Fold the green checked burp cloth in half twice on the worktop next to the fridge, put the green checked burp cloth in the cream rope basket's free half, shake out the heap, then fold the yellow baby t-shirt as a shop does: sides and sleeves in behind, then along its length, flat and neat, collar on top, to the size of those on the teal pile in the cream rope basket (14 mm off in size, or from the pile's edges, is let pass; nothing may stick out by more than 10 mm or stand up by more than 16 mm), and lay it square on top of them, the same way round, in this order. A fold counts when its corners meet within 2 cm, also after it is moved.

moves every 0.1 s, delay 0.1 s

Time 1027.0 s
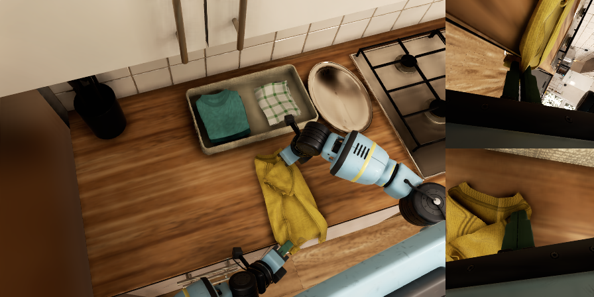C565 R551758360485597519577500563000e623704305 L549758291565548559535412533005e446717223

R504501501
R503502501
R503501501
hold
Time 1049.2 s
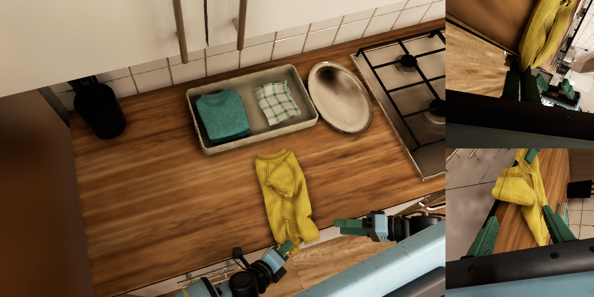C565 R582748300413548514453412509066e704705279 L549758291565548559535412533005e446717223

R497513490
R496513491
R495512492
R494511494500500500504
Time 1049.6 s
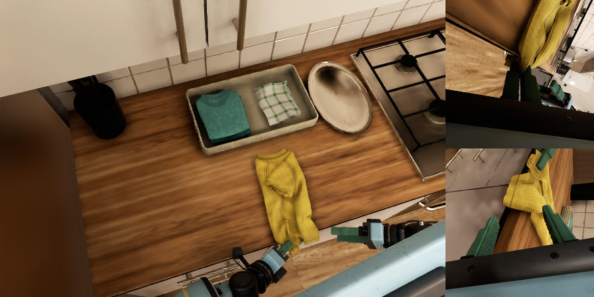C565 R581754296414549514452413508066e703710281 L549758291565548559535412533005e446717223

R492510496
R490510496
R488509497
R486509497500500500505
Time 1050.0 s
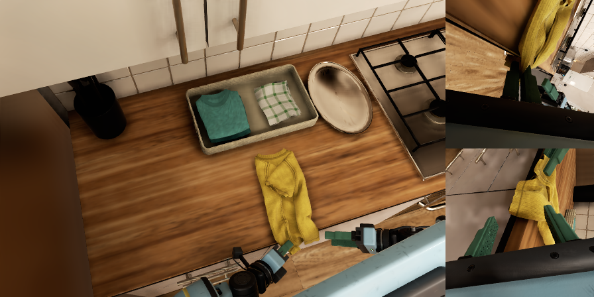C565 R577758294414549514452413508070e700715284 L549758291565548559535412533005e446717223

R485509497
R485509497
R486507498
R487505499501500500504
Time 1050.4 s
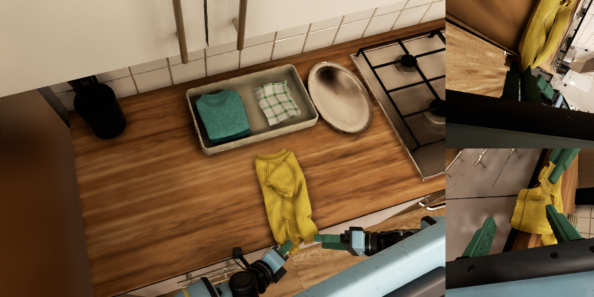C565 R570762293414548514452413508075e694720289 L549758291565548559535412533005e446717223

R488503501
R488500504
R488499509
R489498512500500500492
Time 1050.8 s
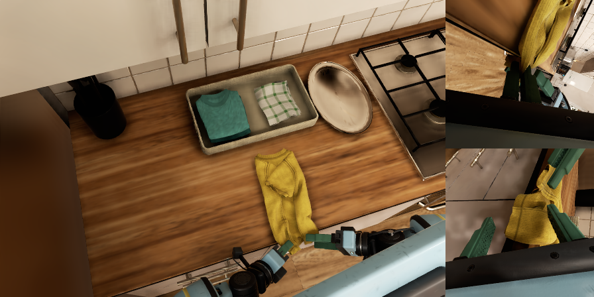C565 R565763294414548515452412507079e689723293 L549758291565548559535412533005e446717223

R492495509
R495492503500500500492
R500489498500500500492
R503487495
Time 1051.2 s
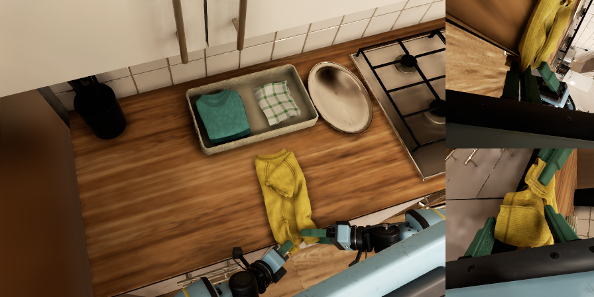C565 R562761297414548514452413507070e685721295 L549758291565548559535412533005e446717223

R504489496500500500492
R503490498
R502493501500500500492
R501497504
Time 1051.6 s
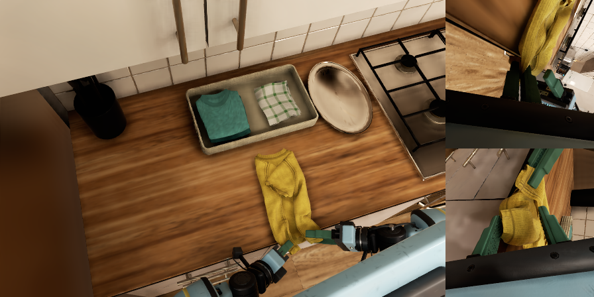C565 R563756295414548514452412507048e687718294 L549758291565548559535412533005e446717223

R500499503500500500497
hold
hold
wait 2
R501500497499500500500
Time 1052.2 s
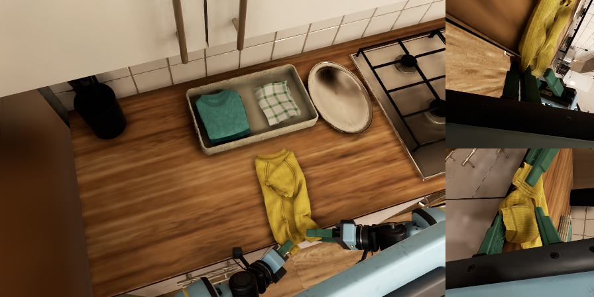C565 R563755296414548514452412507044e687717294 L549758291565548559535412533005e446717223

R503501494499500500503
R504501492
R504501491
R504500492
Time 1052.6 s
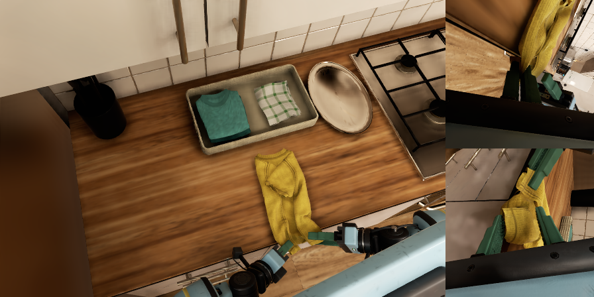C565 R564755294414548514452413508047e688717294 L549758291565548559535412533005e446717223

R503499492
R503498493
R502497495
R501498498
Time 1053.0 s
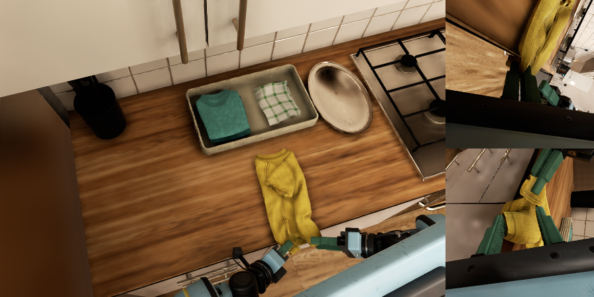C565 R566755290414548514452413508047e689718293 L549758291565548559535412533005e446717223

hold
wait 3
R500502498500499500507
R499505497500499500516
R498508498
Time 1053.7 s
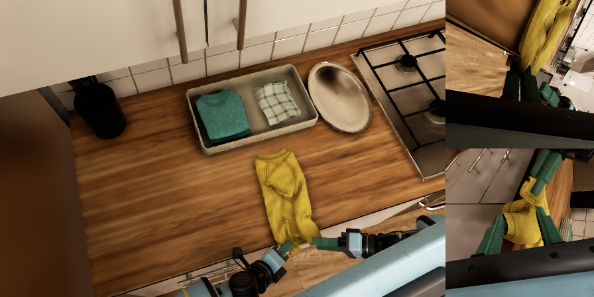C565 R566755290414548514452413508052e690718292 L549758291565548559535412533005e446717223

R497510500500500500506e495503503
R496509502e495503503
R496507503500500499503
R496504506
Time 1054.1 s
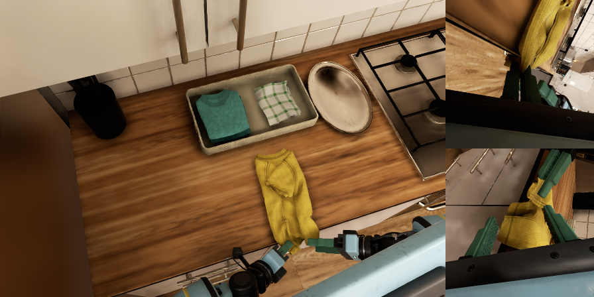C565 R565759290414548513452413508069e688720293 L549758291565548559535412533005e446717223

R495502510
R495500512
R496499512500500501492
R498497508
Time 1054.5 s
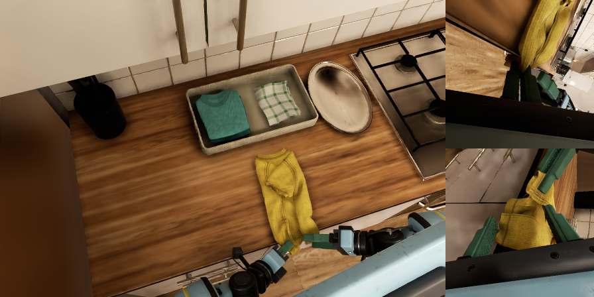C565 R563760294414549513451413508072e686720295 L549758291565548559535412533005e446717223

R501495504500500500492
R502493501500500500492
R502492500
R502494499500500500492
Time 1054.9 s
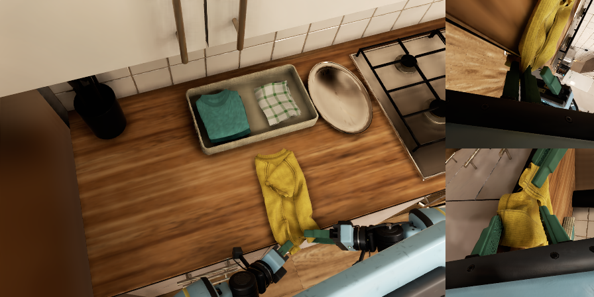C565 R563758296414548513452413508056e686717295 L549758291565548559535412533005e446717223

R502496499
hold
hold
hold
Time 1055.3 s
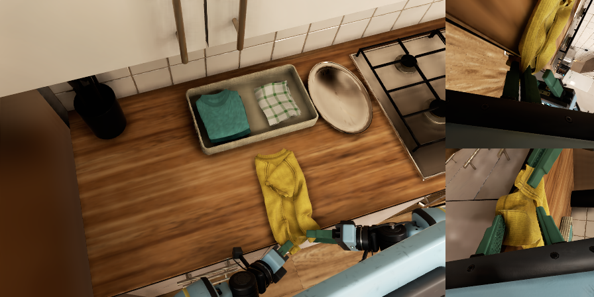C565 R563756295414549513452413508048e687716294 L549758291565548559535412533005e446717223

R502499496
R505497491500501500495
R509494488
R512492489500500499492
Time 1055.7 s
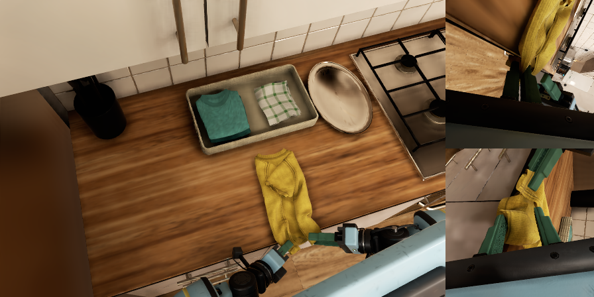C565 R565755293414549514452413508043e688716294 L549758291565548559535412533005e446717223

R512488494499500497500
R510485501499500496492
R506483508499500494500
R503484512499500492492
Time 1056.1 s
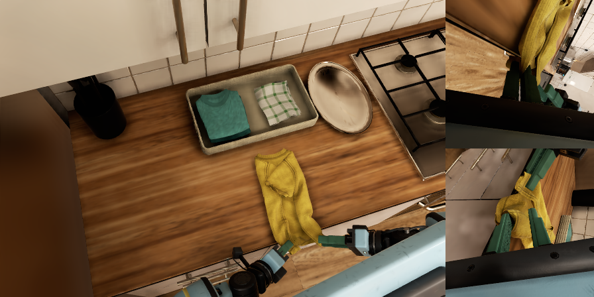C565 R570749292416553514448415509027e692711291 L549758291565548559535412533005e446717223

R499490513498500491500
R495497515498500492492e485476506
R491501517499500492500e482480509
R489502518499500492496
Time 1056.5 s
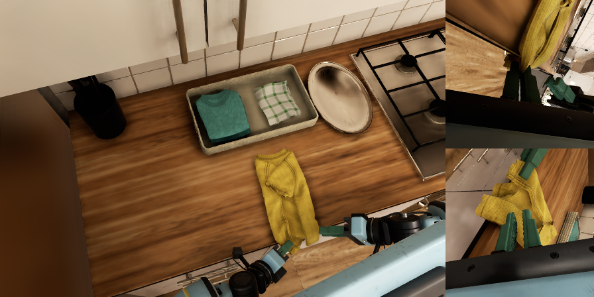C565 R569746298423563512438423511011e688699292 L549758291565548559535412533005e446717223

R487502518499500492500
R488505516498500492497
R489508514499500495500
R491513511
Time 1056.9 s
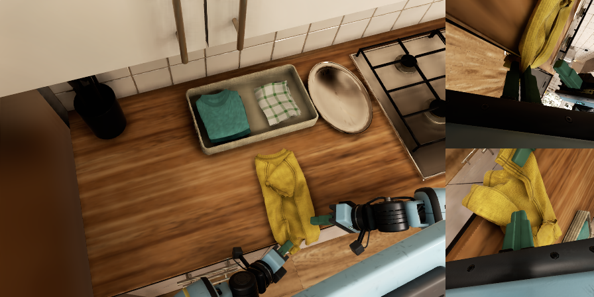C565 R564747304431571511430430512000e678694297 L549758291565548559535412533005e446717223

R494515507
R497515503
R499512501
R500508500
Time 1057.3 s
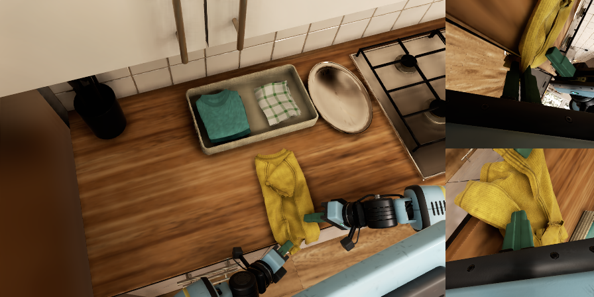C565 R561754308432572511429431512000e674696299 L549758291565548559535412533005e446717223

R500504500
hold
hold
R500501500
hold
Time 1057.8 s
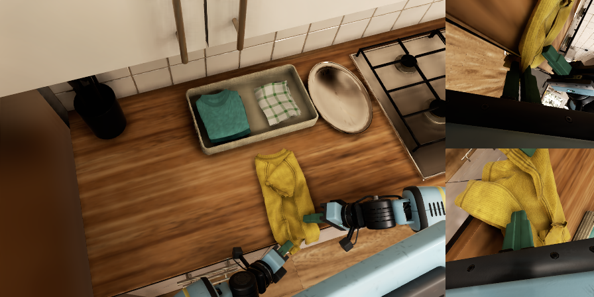C565 R561755308432572511429431512000e674698300 L549758291565548559535412533005e446717223

R500501500
R500501500
hold
R500501500
R500501500
R500502500
hold
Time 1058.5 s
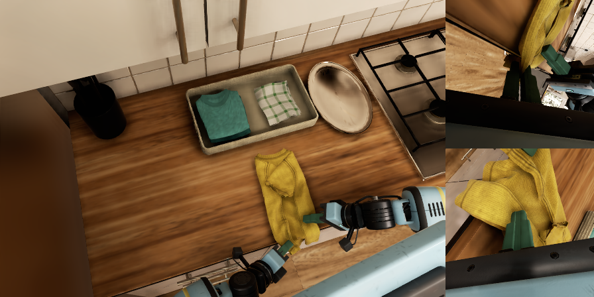C565 R561756308432572511429431512000e674698300 L549758291565548559535412533005e446717223

R500500500
R500500499
R501501498
R502501496
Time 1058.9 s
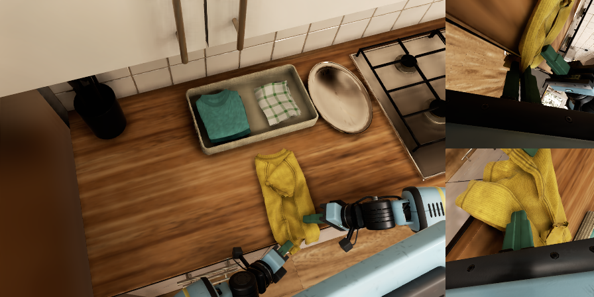C565 R561756308432572511429431512000e674698300 L549758291565548559535412533005e446717223

R503501495
R503501494
R503501494
R502501494
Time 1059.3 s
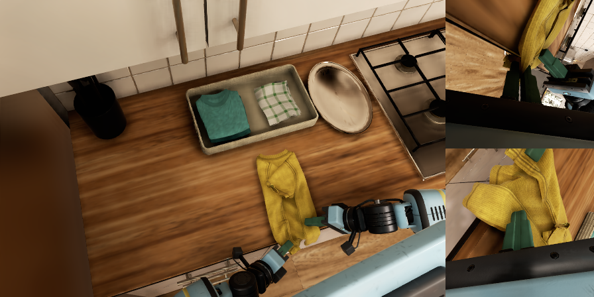C565 R562756305432572511429431512000e675699300 L549758291565548559535412533005e446717223

R502501493
R503501493
R503501495
R502501496
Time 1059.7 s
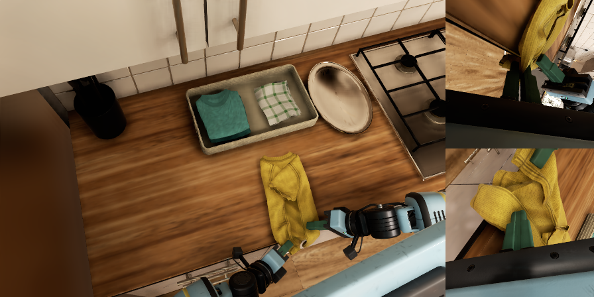C565 R563757303432572511429431512000e676699299 L549758291565548559535412533005e446717223

R501501497
R501501498
hold
hold
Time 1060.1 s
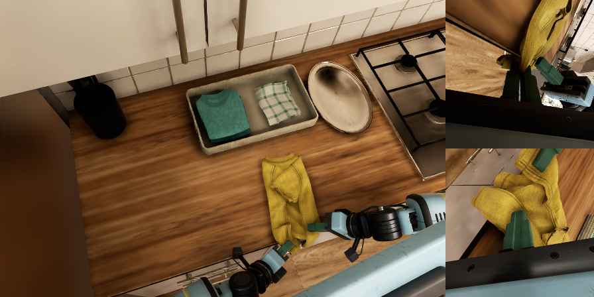C565 R564757302431572511429431512000e677699299 L549758291565548559535412533005e446717223

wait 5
R500500500500500500510
R501496500500500500507
R502492500500500499509 L500500499
R503489500
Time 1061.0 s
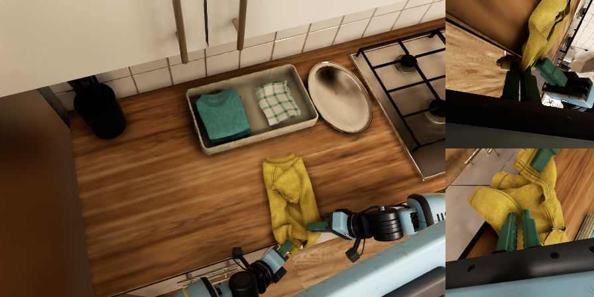C565 R564755301431572511429431512004e677699299 L549758291565548559535412533005e446717223

R505486500500500501518 L500500499
R509487500501500504500 L501499498
R513490501501500506510 L501499497
R516492501501500506500 L502500497
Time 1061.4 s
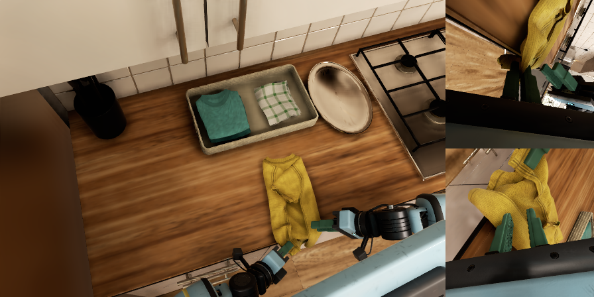C565 R567750301429570512431428511029e681697296 L550758290565548559535412533005e446717223

R517493500501500506511 L502500497
R517495499501500507500 L502499497
R516498498501500507510 L501499497
R514501497501500507500 L501500497
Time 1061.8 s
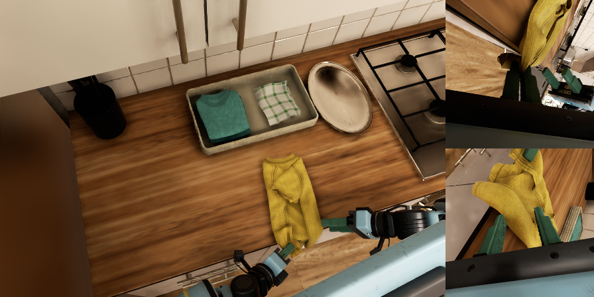C565 R575747301423562513439422510050e692701290 L550757289565548559535412533005e446718223

R512504495501500508507 L501500497
R511507494501500508500 L501500497
R510509494501500506504 L502499497
R507508495501500504500
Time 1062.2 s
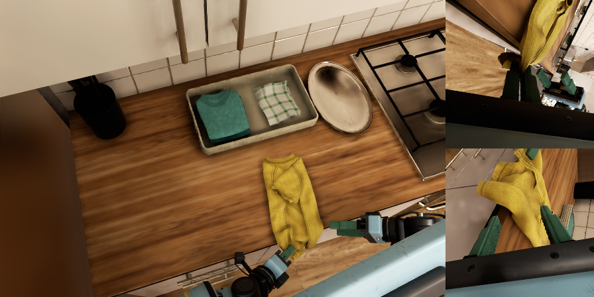C565 R580749299416553514448415509064e701707283 L551757287565548559535412533005e446718223

R504506497501500503500 L501500498
R502503499500500502500
hold
hold
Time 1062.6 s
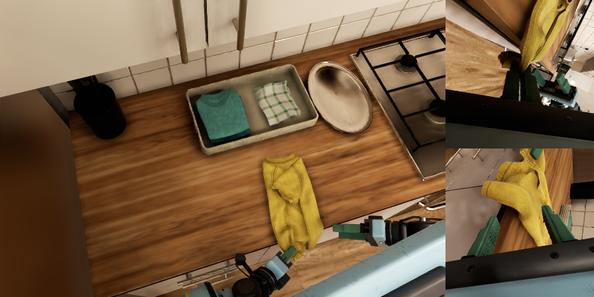C565 R582751298414549514452413508064e704710280 L551757287565548559535412533005e446719223

hold
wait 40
R500501499503498500500
R501503499507496499496
R502504499509495499500
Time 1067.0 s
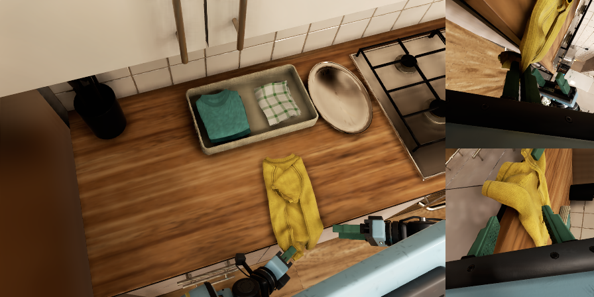C565 R582752298414549514451413504064e704710280 L551757287565548559535412533005e446719223

R502505498511494498500
R502506498512493498497
R502506498513492498495e499496500
R502506498513493498500
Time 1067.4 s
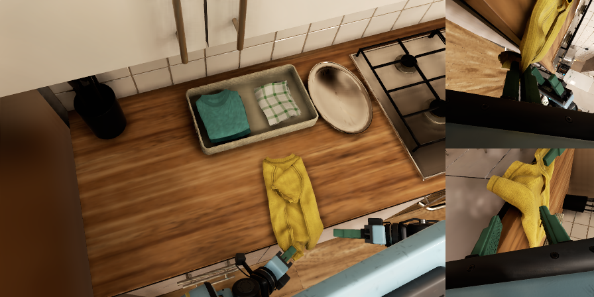C565 R582754297414549514450415485055e705711279 L551757287565548559535412533005e446719223

R501506498512493498497
R501507498512493498500
R501507499512493498500
R501507498512493498500
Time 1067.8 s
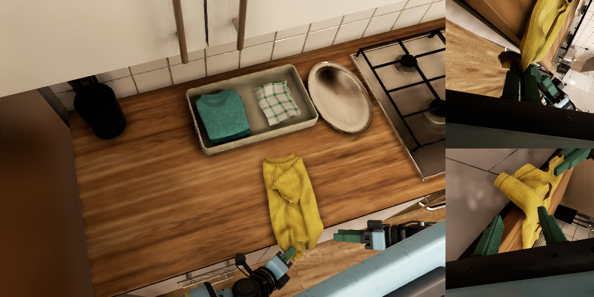C565 R583757296414548514450422463052e705710279 L551757287565548559535412533005e446719223

R500506498512493498496
R500506498512493498500
R500507498513493498500
R499507498513493498500
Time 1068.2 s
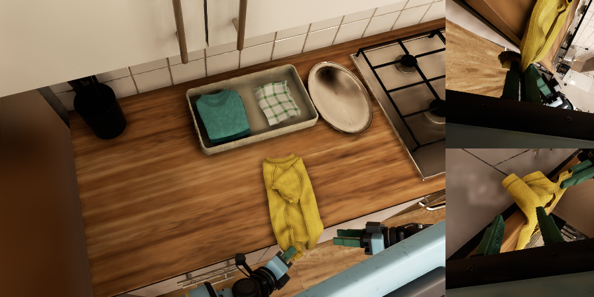C565 R583760296414548514453432444048e704711280 L551757287565548559535412533005e446719223

R499506498512493498500
R499507498512493498500
R498507498512493498496
R497507498512493498500
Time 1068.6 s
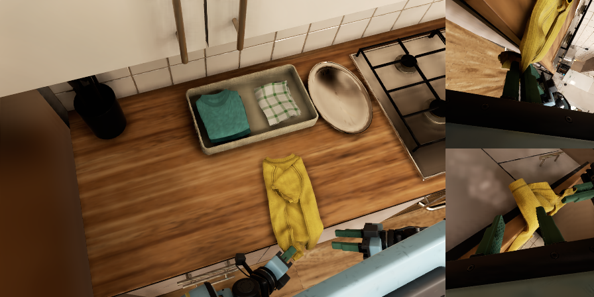C565 R583763295413548514458446427048e704712280 L551757287565548559535412533005e446719223

R496507498512493498497
R496508498513493498500
R496508498513493498500
R496508498511494498500
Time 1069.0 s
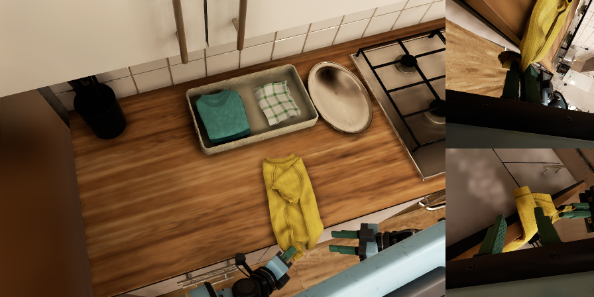C565 R581766294413548514465462414043e702714282 L551757287565548559535412533005e446719223

R494508498509495498500
R492508501506497499500
R490507503502499500497
R491506503
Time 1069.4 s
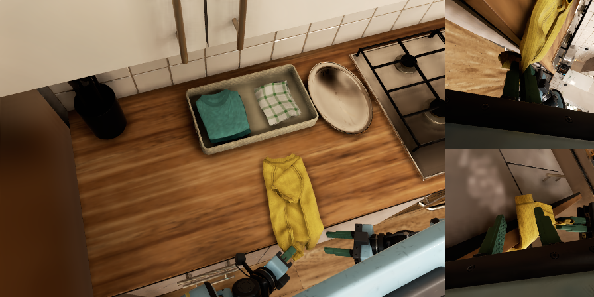C565 R578769294413548514470473408043e699717285 L551757287565548559535412533005e446719223

R493504503
hold
R499501500
hold
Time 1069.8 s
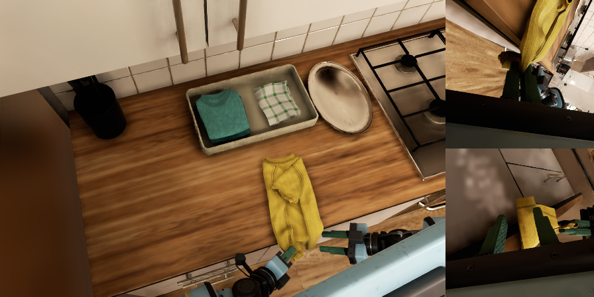C565 R575771295413548514470473408040e696719287 L551757287565548559535412533005e446719223

hold
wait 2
R498500500
R496500499
R494500498500500499500
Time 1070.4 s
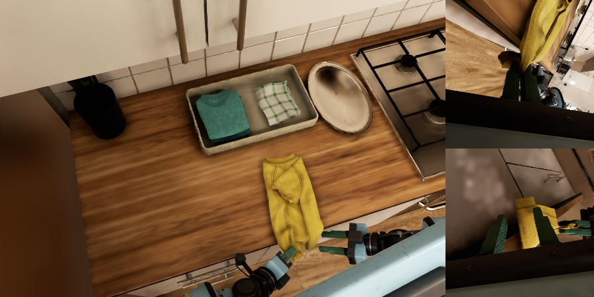C565 R575771295413548514470473408040e696720288 L551757287565548559535412533005e446719223

R492500497500500499503
R492499497
R492500497
R492500497 L500500500
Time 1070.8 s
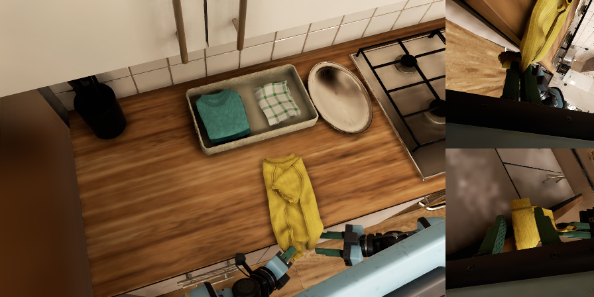C565 R572771293414549514470473408043e693720290 L551757287565548559535412533005e446719223

R492500497
R491500497
R491500497
R493500498
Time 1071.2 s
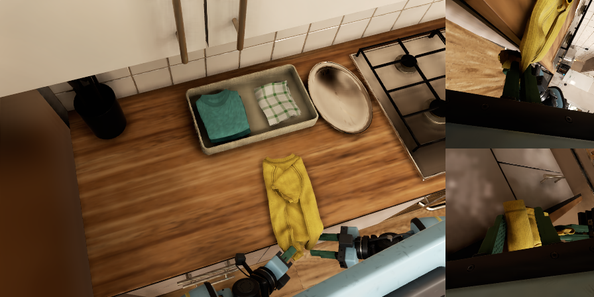C565 R568771292414549514470473408043e689722292 L551757287565548559535412533005e446719223

R494500498
R495500499
R497500499
hold
